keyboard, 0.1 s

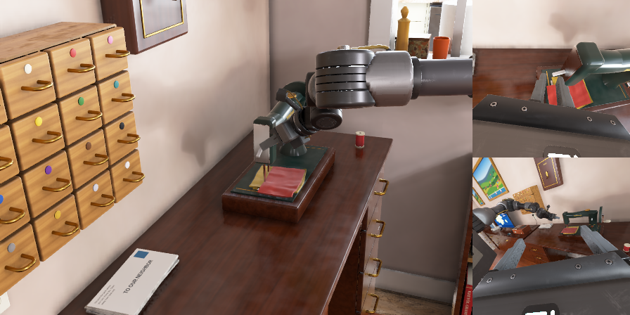R 751 304 1354, -98 7 -17, -16 7 98, 110. L 61 526 1255, -60 60 52, 66 0 76, 20. Camera 743, -2 41 91, 100 4 0

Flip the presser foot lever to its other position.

L> d11 r5 s17 k1 q2 l1 z30
